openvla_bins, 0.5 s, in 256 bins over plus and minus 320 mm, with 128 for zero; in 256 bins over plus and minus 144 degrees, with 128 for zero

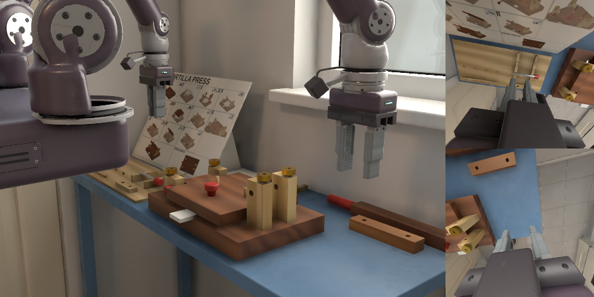R 215 28 796, 0 97 24, 59 19 -78, 42. L -173 -96 1315, 0 97 24, 59 20 -79, 18. Base. Camera 409, -1 -97 -24

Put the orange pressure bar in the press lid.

128 128 128 128 128 128 115 128 128 128 128 128 128 48 143 114 128
